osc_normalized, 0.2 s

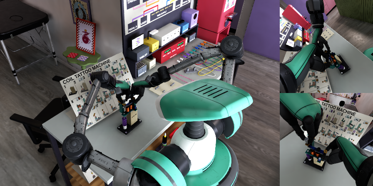R 466 -148 1061, 2 44 -90, 100 4 4, 3, tips 16 33 125, 16 58 126, 7 45 62, -10 43 56, -22 42 51. L 464 -73 1111, -1 -3 -100, 10 99 -4, 3, tips 15 -34 124, 16 -59 126, 6 -46 63, -11 -43 56, -22 -42 51. Base. Camera -223 566 1950, 51 -56 -65, -74 -67 0

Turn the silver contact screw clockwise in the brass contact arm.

[0.000, 0.000, 0.000, 0.000, 0.000, 0.000, 1.00, 0.000, 0.000, 0.000, 0.000, 0.000, 0.000, 0.000, 0.000, 0.000, 0.000, 0.000, 0.000, 0.000, 0.000, 0.000, 0.003, -0.002, -0.002, 0.009, -0.010, -0.057, 1.00, 0.000, 0.000, 0.000, 0.000, 0.000, 0.000, 0.000, 0.000, 0.000, 0.000, 0.000, 0.000, 0.000, 0.000, 0.000, 0.000, 0.000, 0.000]
